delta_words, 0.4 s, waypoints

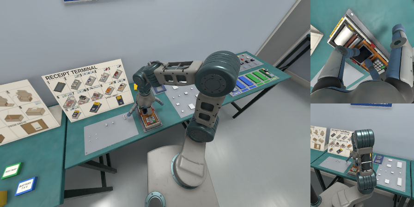R -54 577 377, 0 100 0, 38 0 -92, 28, tips 0 -23 158, 107 0 151, 0 24 158, -114 0 147. Base. Camera 636, 0 81 59, 100 0 0

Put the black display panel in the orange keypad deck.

R down 3 tipaway 0 close 15t500501499i508500495m500497498r495500496 B500500500
